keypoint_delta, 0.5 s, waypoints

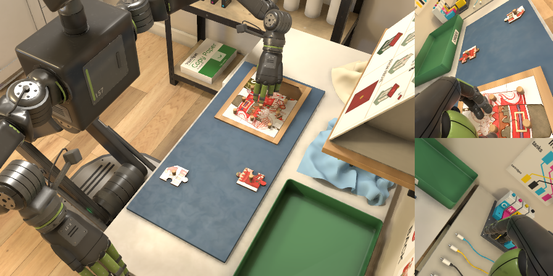R -205 782 345, 0 100 0, 86 0 -50, 96, tips 15 -12 123, 21 106 124, 4 106 125, -13 107 122, -28 104 102. L 166 941 952, -5 100 -3, 17 3 98, 26, tips 15 -26 124, 24 -68 126, 6 -67 125, -10 -41 66, -22 -39 59. Base. Camera 1010, 0 77 64, 100 0 0

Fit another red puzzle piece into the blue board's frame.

R500501499500501501500501501 L471503306524499498486500514t500500500i500499500m500500500r500500500l500500500 B500500500
